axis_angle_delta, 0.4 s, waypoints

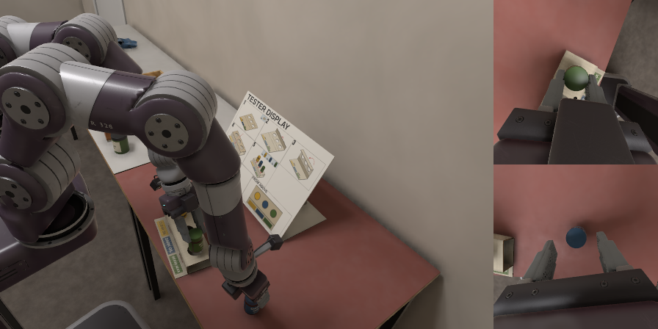R 322 -432 892, 32 2 -95, 2 -100 -1, 64. L 325 -224 905, -1 -40 -91, -100 4 -1, 36. Base. Camera -4 -692 1586, 58 53 -63, 70 -71 5

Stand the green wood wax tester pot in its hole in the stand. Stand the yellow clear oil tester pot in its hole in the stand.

right position: 0.0 -0.3 -0.2; rotation: -0.52 -0.01 -0.86 1.1
left position: 0.1 0.1 0.0; rotation: -0.72 -0.69 0.10 0.2; gripper: 0.0
base: 0.0 0.0 0.0
